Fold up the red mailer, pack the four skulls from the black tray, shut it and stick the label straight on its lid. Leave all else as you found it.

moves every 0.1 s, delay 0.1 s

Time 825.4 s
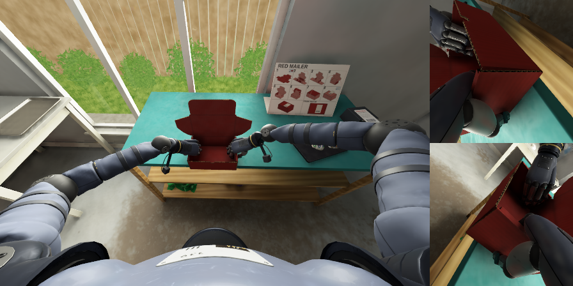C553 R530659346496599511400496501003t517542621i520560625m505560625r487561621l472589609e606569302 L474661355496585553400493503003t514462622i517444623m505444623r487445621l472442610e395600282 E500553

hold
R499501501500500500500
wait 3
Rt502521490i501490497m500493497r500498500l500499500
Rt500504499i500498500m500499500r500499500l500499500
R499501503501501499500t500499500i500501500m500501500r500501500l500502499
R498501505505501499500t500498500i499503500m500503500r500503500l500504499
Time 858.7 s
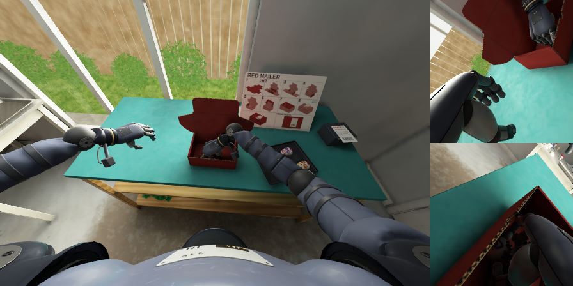C553 R498665345500600504401500484024t517520606i517574607m506545564r490542557l478542552e573613291 L428627344503595531424522439047t515484625i521422625m504422626r487422621l473420609e366568250 E500553

Rt500502500i500498500
Rt500500499i500499500
Rt498498500i500502500
Rt498497501i500503500
Rt500498501
hold
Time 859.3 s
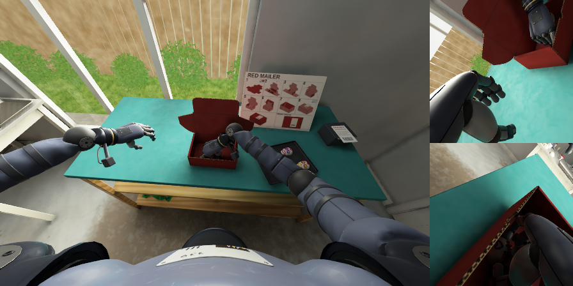C553 R498665345500600504401500484027t515518607i517575608m506545564r490542557l478542552e574613291 L428627344503595531424522439047t515484625i521422625m504422626r487422621l473420609e366568250 E500553

R500496500t501499501i500502500
R500487500t500499500
R500474500i499502500m500499504r500499503l501498502
R500461500t500499500m500500506r501497503l500499503
